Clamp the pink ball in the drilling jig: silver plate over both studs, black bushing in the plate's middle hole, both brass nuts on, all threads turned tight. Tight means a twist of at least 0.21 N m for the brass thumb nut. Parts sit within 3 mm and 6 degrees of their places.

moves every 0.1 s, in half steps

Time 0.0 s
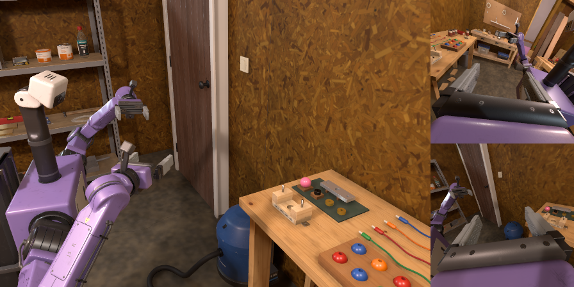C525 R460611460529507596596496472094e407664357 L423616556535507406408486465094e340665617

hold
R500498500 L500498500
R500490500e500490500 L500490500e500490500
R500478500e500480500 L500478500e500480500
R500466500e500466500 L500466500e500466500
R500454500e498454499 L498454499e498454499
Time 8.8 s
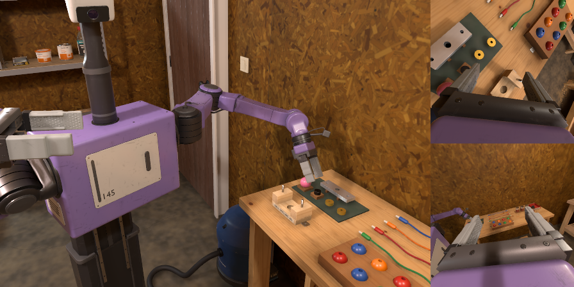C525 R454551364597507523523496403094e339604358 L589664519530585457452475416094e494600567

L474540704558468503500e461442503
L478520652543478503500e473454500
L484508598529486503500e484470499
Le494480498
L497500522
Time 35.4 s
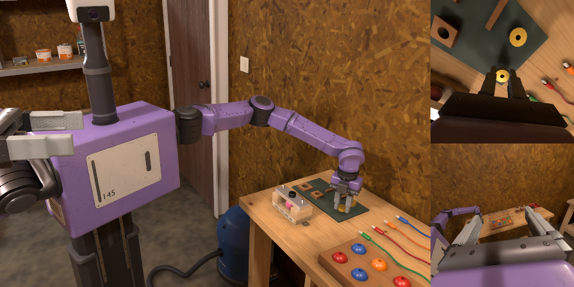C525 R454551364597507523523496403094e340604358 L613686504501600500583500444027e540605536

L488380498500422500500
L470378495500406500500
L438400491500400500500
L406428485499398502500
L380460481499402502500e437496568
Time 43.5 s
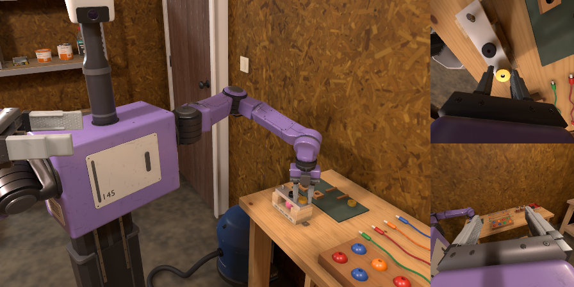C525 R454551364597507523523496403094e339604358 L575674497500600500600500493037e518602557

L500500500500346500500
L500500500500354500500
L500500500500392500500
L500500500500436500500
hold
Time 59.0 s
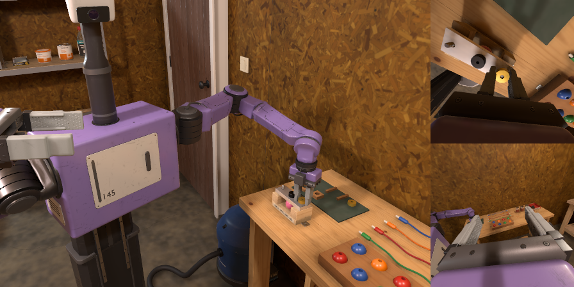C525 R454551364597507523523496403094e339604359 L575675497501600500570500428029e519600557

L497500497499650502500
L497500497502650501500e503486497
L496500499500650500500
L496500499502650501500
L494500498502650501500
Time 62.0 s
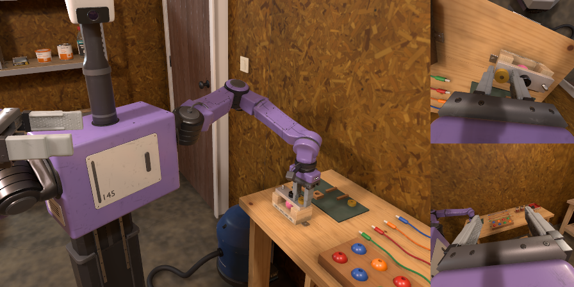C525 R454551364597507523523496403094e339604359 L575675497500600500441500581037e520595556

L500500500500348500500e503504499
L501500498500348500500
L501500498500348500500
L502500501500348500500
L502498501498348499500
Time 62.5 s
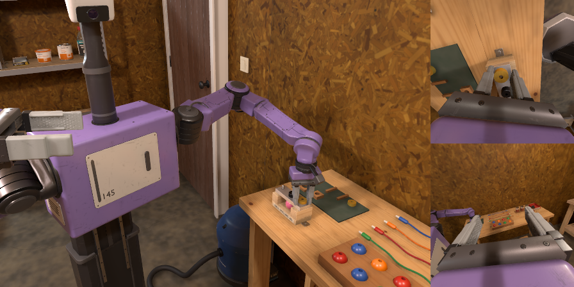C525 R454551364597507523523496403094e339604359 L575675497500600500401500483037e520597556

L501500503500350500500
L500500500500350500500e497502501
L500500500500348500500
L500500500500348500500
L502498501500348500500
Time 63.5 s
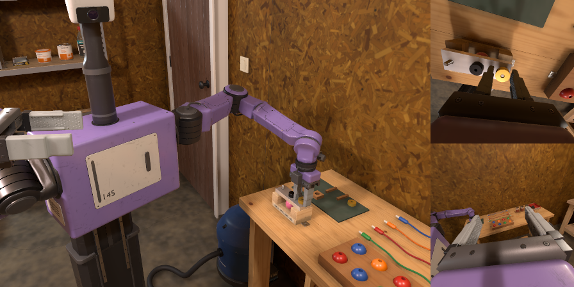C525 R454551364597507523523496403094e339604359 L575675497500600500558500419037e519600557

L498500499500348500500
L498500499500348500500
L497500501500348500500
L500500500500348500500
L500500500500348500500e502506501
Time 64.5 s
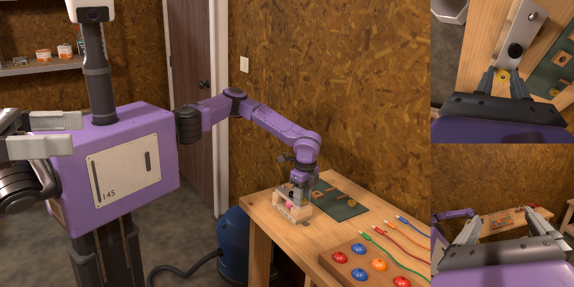C525 R454551364597507523523496403094e339604359 L575675497500600500575500566037e518603557

hold
hold
L500500500500510500463
L502500501500528500500
L502500501500566500500
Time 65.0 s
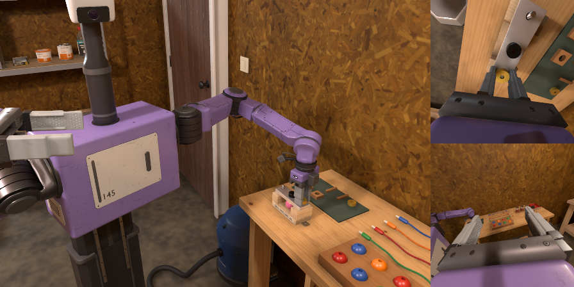C525 R454551364597507523523496403094e339604359 L575675497500600500579499561029e518603557

L499500497500604500500
L499500497500630500500
L499500497500644500500
Re500498500 L499500497500650500500e503486497
L497500497500652500500
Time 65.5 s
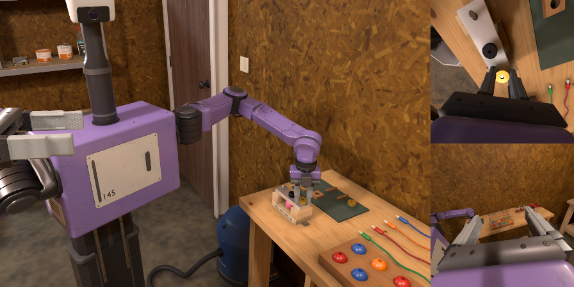C525 R455551364597507523523496403094e339604359 L575675497500600500600499490029e518602557

L497500497502654501500
L497500497502654501500
L497500497502654501500
L495500496499652502500
L495500496499652502500e503488497
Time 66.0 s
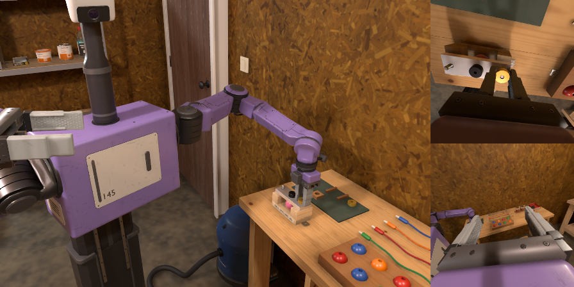C525 R455551364597507523523496403094e339604359 L575675497501600500544500410029e519600556

L495500496499654502500
L495500496500654500500
L494500498502654501500
L494500498502652501500
L494500498502654501500
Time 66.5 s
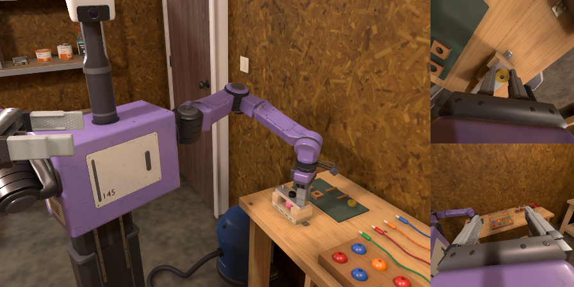C525 R455551364597507523523496403094e339604359 L575675497500600500439500421029e520598556

L494500498502654501500e503490497
L494500500500654500500
L494500500500652500500
L494500500500652500500
L496500501502652501500e501488498
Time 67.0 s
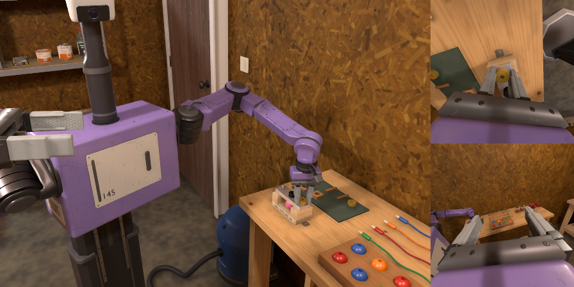C525 R455551364597507523523496403094e339604359 L575675497500600500400500510029e520597556

L496500501502654501500
L496500501502654501500
L496500501500654500500
L496500501500652500500
L497500501500644500500e501488498
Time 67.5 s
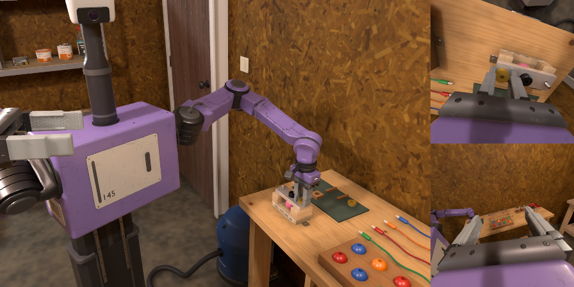C525 R454551364597507523523496403094e339604359 L575675497500600500455500590029e520595556

L497500501500608500500
hold
hold
hold
L498500499500504500500
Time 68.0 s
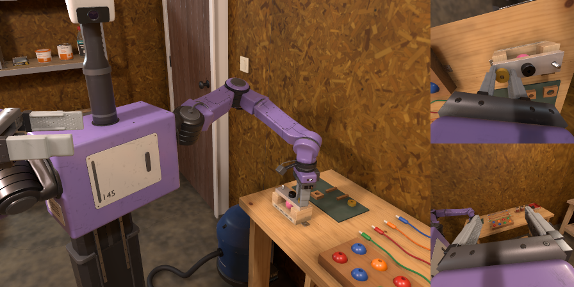C525 R454551364597507523523496403094e339604359 L575675497500600500491500600029e520594555

hold
hold
L498500499500490500510
L498500499500472500508
L498498499500436500500
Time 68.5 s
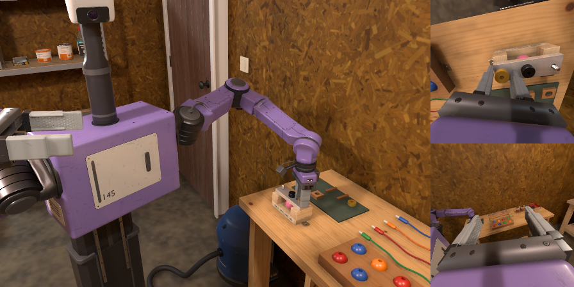C525 R454551364597507523523496403094e339604359 L574675497500600500484500599037e520594555

L500498500500400500500
L501500498500372500500
L501500498500358500500
L501500498500354500500e503506499
L500500500500352500500
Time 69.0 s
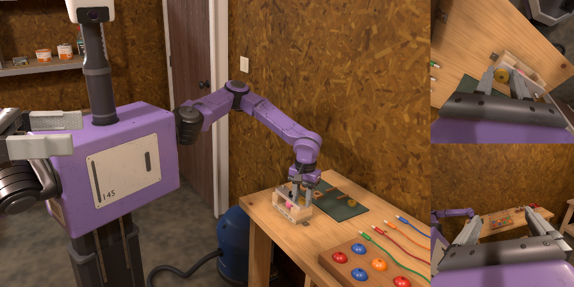C525 R454551364597507523523496403094e339604359 L575675497500600500415500553037e520596556

L500500500500352500500
L502500501500352500500
L502500501500352500500
L502498501500352500500e500504500
L500500500500350500500
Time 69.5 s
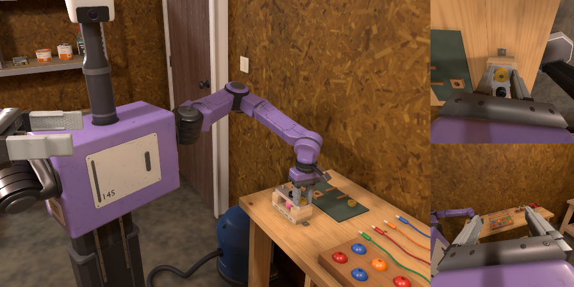C525 R454551364597507523523496403094e339604359 L575675497500600500409500458037e520597556

L500500500500350500500
L500500500500350500500
L500500500500352500500
L500498500500352500500
L499498502500352500500e497506501
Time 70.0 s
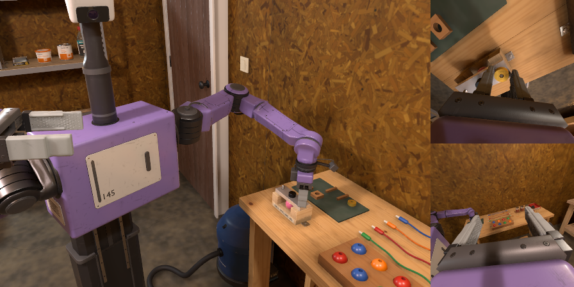C525 R454551364597507523523496403094e339604359 L575675497499600500476500403037e520599556

L499498502500352500500
L499500502500352500500
L500500500501352498500
L500500500500358500500e496502501
L500500500500394500500
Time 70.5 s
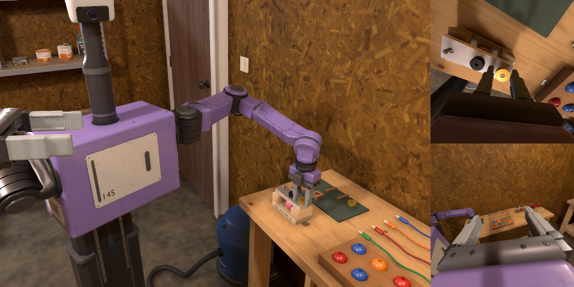C525 R454551364597507523523496403094e339604359 L575675497500600500573500432037e519600557

hold
hold
hold
hold
hold
L500500500500510500463
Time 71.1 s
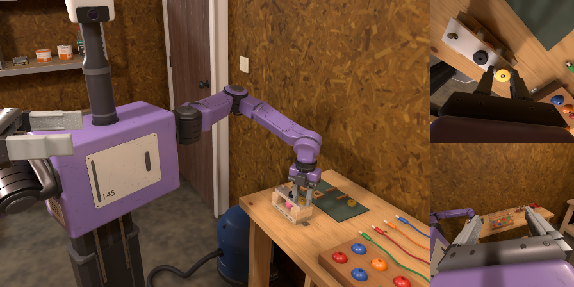C525 R454551364597507523523496403094e339604359 L575675497500600500585500447037e519600557

L500500500500526500500
L498500499500562500500
L498500499500598500500
L498500499500626500500
L498500499500638500500
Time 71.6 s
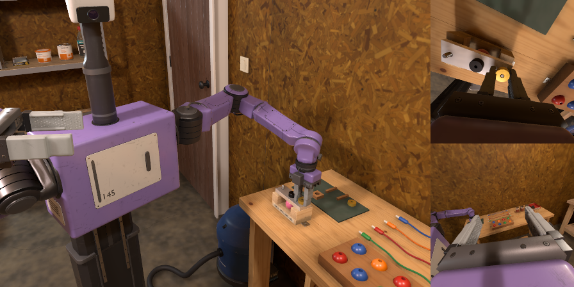C525 R454551364597507523523496403094e339604359 L575675497500600500555500416029e519600556

L498500499500644500500
L499500497500646500500e503488497
L499500497500646500500
L499500497500646500500
L499500497500646500500
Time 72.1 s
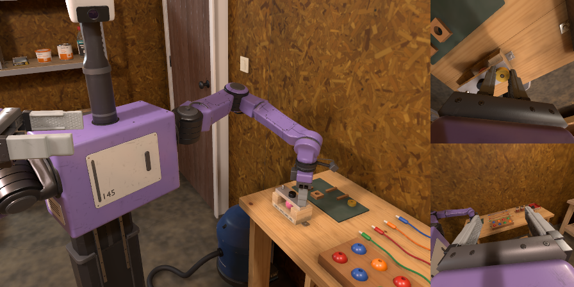C525 R454551365597507523523496403094e339604359 L575675497500600500463500407029e520598556

L499500497500646500500
L497500497500646500500
L497500497500646500500e503490497
L497500497500646500500
L497500497500646500500
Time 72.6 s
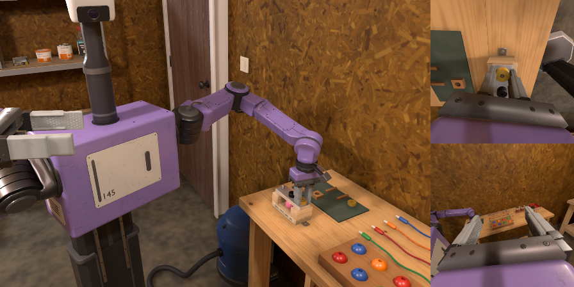C525 R455551365597507523523496403094e339604359 L575675497500600500402500478029e520597556

L497500497500646500500
L495500496500648500500
L495500496500648500500e501488498
L495500496500644500500
L494500498500624500500
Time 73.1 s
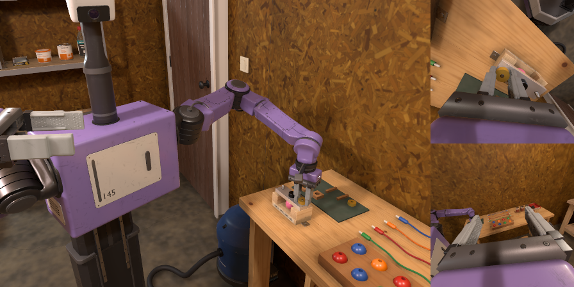C525 R455551365597507523523496403094e339604359 L575675497500600501427500569029e520595555

L494500498499600502500
L494500498499564502500
L494500498499536502500
hold
hold
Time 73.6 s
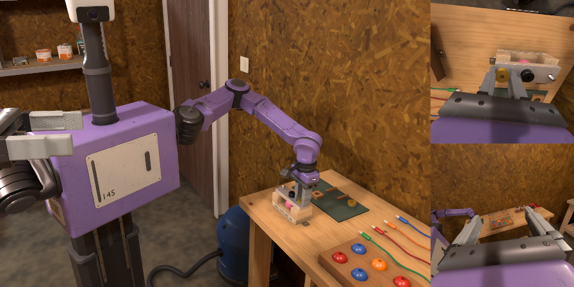C525 R454551364597507523523496403094e339604359 L575675497500600500464500593029e520595555

hold
hold
L498500499500522500500
L498500499500540500500
L498500499500542500500
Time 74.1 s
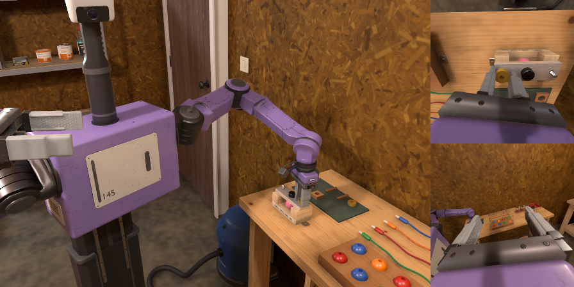C525 R454551364597507523523496403094e339604359 L574675497500600500473500596029e520595555

hold
hold
hold
hold
hold
L502500501500528500500
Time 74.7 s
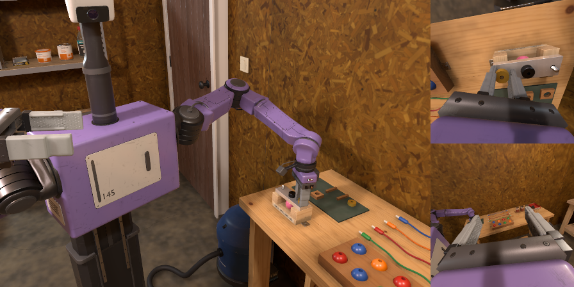C525 R454551364597507523523496403094e339604359 L574675497500600500485500599028e520595555

L502500501500552500500
L500500500500552500500
L500500500500534500500
hold
L500500500500508500500
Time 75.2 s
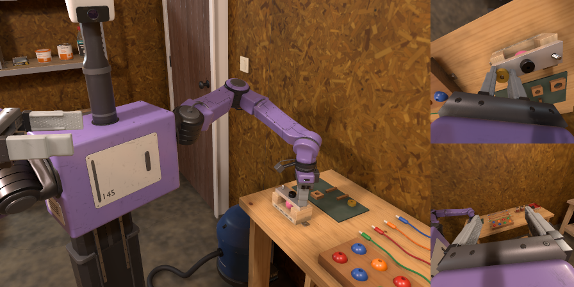C525 R454551364597507523523496403094e339604359 L575675497500600500508500600027e520594555

hold
hold
L501500498500502500519
hold
L500500500500502500500
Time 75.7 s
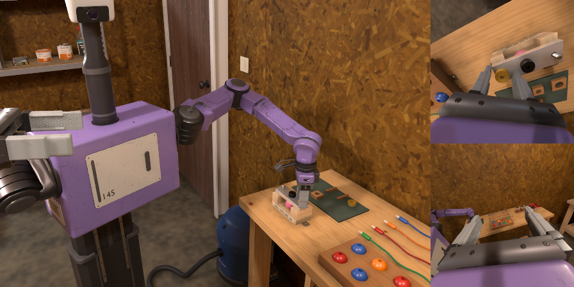C525 R454551364597507523523496403094e339604359 L575675497500600500510500600046e520594555

hold
L500496500
L498480499
L502460501500492500500
L513450506500462500500e492490504
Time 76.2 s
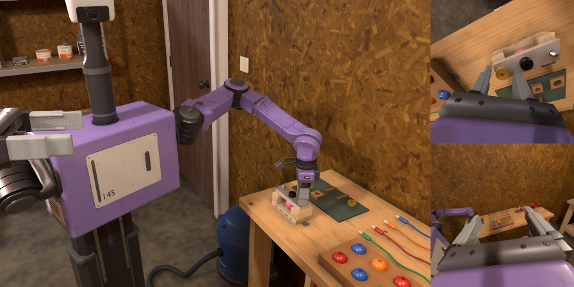C525 R454551364597507523523496403094e339604359 L575672497500600500508500600046e520594556

L526452510500428500500e497494501
L545470518500400500500e511502493
L560488523500384500500e521514488
L577506528500376500500e529518482
L587518531500374500500
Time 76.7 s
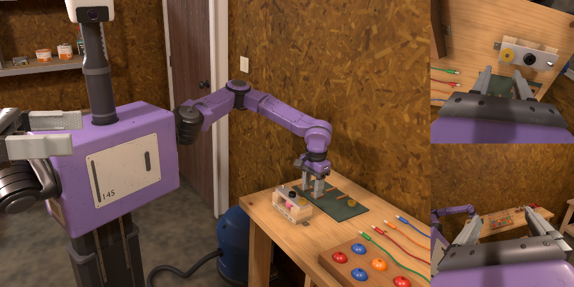C525 R454551364597507523523496403094e339604359 L585668501500600500444500583046e522595554

L590524534500372500500
L588526534500372500500
L586528533500372500500
L586528533501372498500
L588530534501372498500
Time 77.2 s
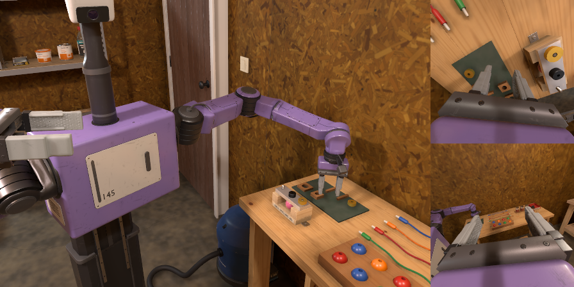C525 R454551364597507523523496403094e339604359 L602673507499600500401499511046e530600548

L589530532501372498500
L590532534501372498500
L589530532501372498500
L585530531501378498500
L579526529503388499500
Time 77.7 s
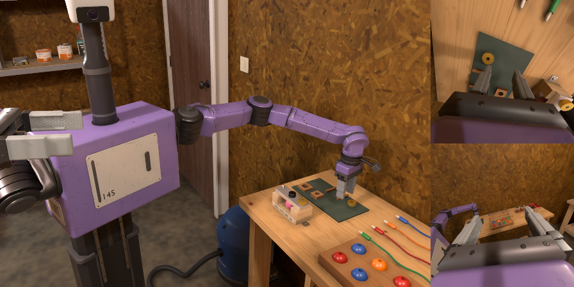C525 R454551364597507523523496403094e339604359 L619679513499600499426499433046e539605537

L562522523503410499500
L547516519503432499500e529528442
L528510511501460498500
hold
L503502503501492498500
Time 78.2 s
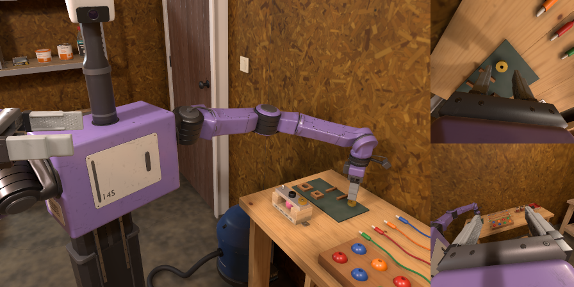C525 R454551364597507523523496403094e339604359 L626681516499600500455499411046e545610526

hold
hold
L500500500
L500504500
L502520501
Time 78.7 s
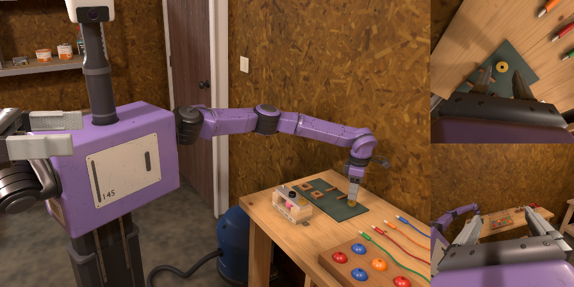C525 R454551364597507523523496403094e339604359 L626682516500600500456500410046e544610527

L504540499
L504552499
L503554499
L500540500
hold
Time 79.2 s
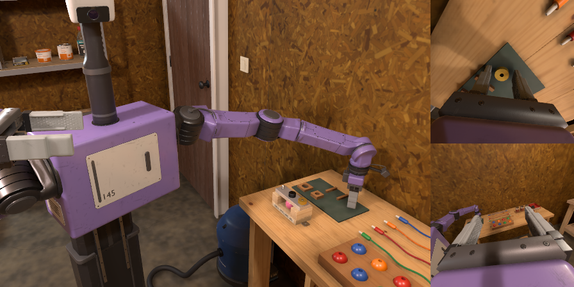C525 R454551364597507523523496403094e339604359 L627690516500600500456500410046e546613522

L499508502
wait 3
L500500500500500500460
L500500500500500500460
L500500500500500500460
hold
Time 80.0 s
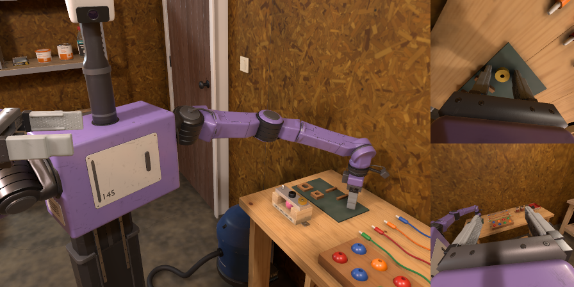C525 R454551364597507523523496403094e339604359 L627691516500600500456500410044e546614522

hold
L500498500500500500471
hold
hold
L500488500500498500500
L500468500500494500500
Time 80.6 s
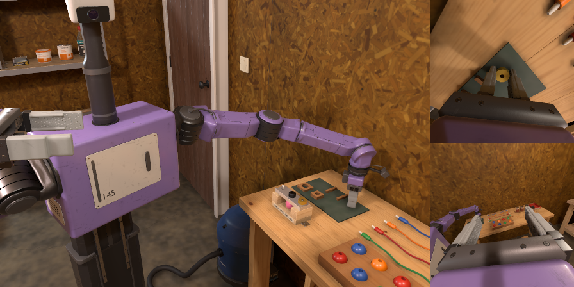C525 R454551364597507523523496403094e339604359 L627691516500600500456500410028e546614522

L500440500500472500500
L500412500500440500500
L492394500500408500500
L480386502500388500500
L461398503500376500500
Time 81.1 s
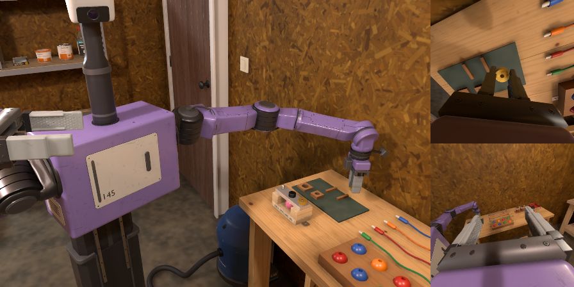C525 R454551364597507523523496403094e339604359 L626675516500600500494500400028e544607529

L442418505500372500500
L420444507499370502500
L401464509499370502500
L386480509497370501500
L374490509497370501500e407468588
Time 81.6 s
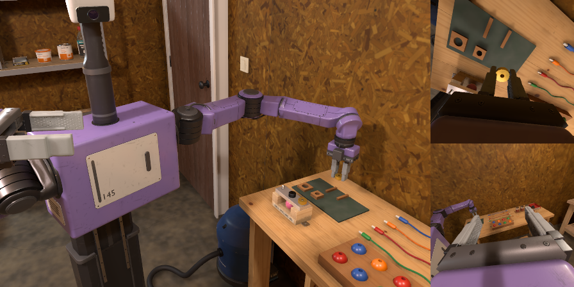C525 R454551364597507523523496403094e339604359 L609663518501600500578500437027e532601545

L365496508497368501500e404466581
L361498509499368502500
L361498509499368502500
L359500508499370502500
L364502508497372501500
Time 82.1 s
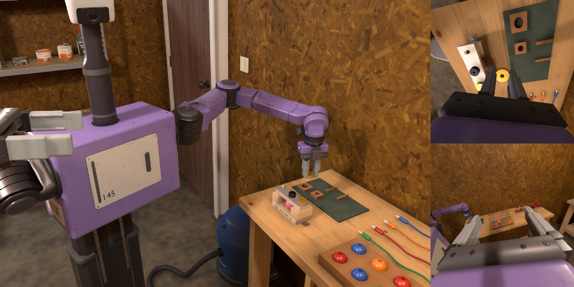C525 R454551364597507523523496403094e339604358 L583663520501600501598499519027e513596560

L368504507497376501500
L382504507497390503500e404506533
L405502504497410503500e422500522
L434502503499438502500e445502514
L462502501499464502500e469502507
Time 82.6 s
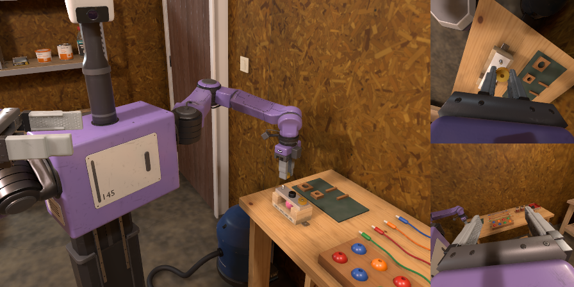C525 R454551364597507523523496403094e339604359 L564663521501600500568500574027e495597567

hold
hold
hold
hold
hold
L499518502500494500500
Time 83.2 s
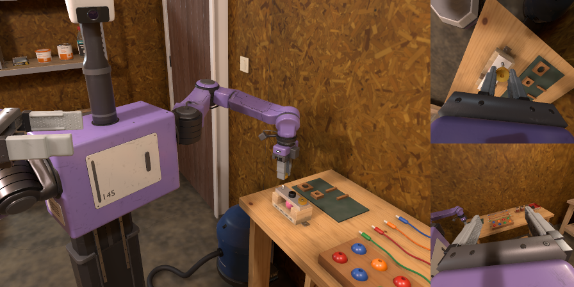C525 R454551364597507523523496403094e339604359 L562663521500600500564500577027e493597567

L499538502500490500500
L502548501500486500500
L502548501501488498500
L500542500
L500536500500504500500
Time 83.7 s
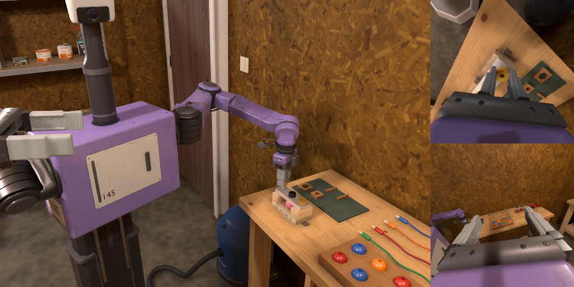C525 R454551364597507523523496403094e339604359 L563672521500600500559500581027e494599567

L498526499500542500500
L500514500500586500500e509480497
L498506499502622501500e507470498
L498504499502642501500
L498504499500650500500
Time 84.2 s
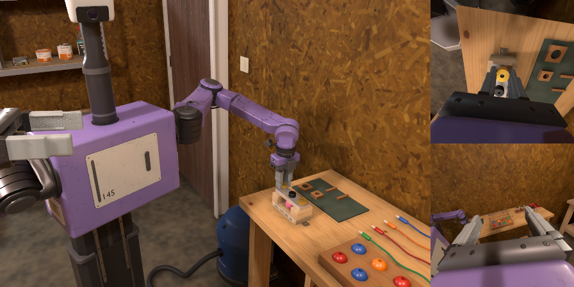C525 R454551364597507523523496403094e339604359 L563674521500600500591500541027e496597566

L498504499500656500500e508468494
L498504499500656500500
L498504499500658500500
L498504499500658500500
L498504499500658500500e508472494
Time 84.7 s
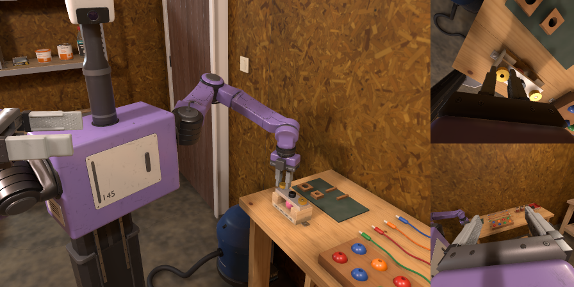C525 R454551364597507523523496403094e339604358 L563674521500600500575500434027e497592565

L498504499501658498500
L498504499501658498500
L498504499500658500500
L498504499500656500500e509476492
L498504499500656500500
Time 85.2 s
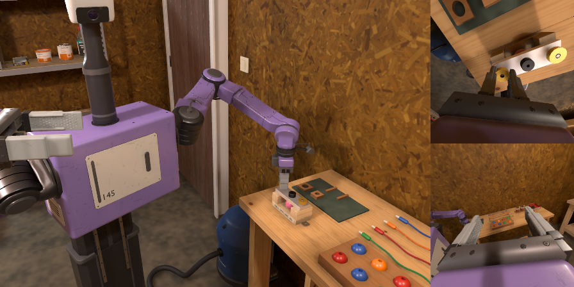C525 R454551364597507523523496403094e339604359 L563674521500600500481500402027e498587564

L498504499500658500500
L498504499500658500500
L498504499500658500500e509480492
L498504499500658500500
L498504499500658500500
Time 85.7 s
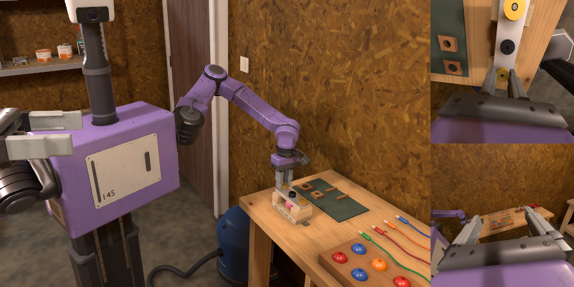C525 R454551364597507523523496403094e339604359 L563674521500600500406500467027e500583563

L498504499500658500500e509482492
L498504499500658500500
L498504499500658500500
L498504499500656500500e506484494
L498504499500656500500
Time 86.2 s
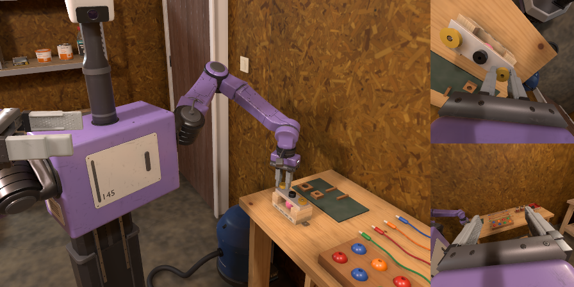C525 R454551364597507523523496403094e339604359 L563674521500600500417500556027e501580562

L498504499500650500500
L498504499500612500500
hold
L498504499500530500500
hold
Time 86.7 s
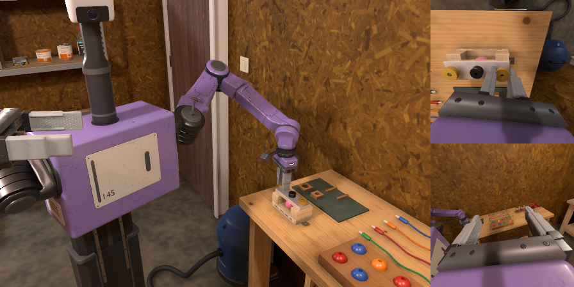C525 R454551364597507523523496403094e339604359 L563674521500600500472500596027e501579561

hold
hold
L498504499500476500510e501496498
L498504499500446500500
L498504499500408500500
